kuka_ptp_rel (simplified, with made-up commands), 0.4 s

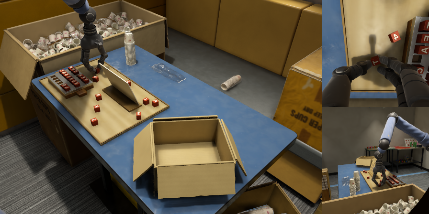R joints -38 136 8 99 -47 29 -9, 717 -595 791, -2 1 -100, -75 66 2, 15, tips 0 -20 177, 15 20 178, -15 16 178. Torso joints 484. Base. Camera -432 -1117 1492, 77 13 -62, 16 -99 0

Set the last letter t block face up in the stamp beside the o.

PTP_REL {A1 5.05, A2 -1.52, A3 -0.16, A4 4.97, A5 -3.23, A6 -0.17, A7 6.94}
GRIP(0.2)
SET_thumb({thumb_x 0.0, thumb_y 5.3, thumb_z -1.4})
SET_index({index_x 0.0, index_y -6.5, index_z -2.4})
SET_middle({middle_x 0.0, middle_y -3.8, middle_z -1.3})
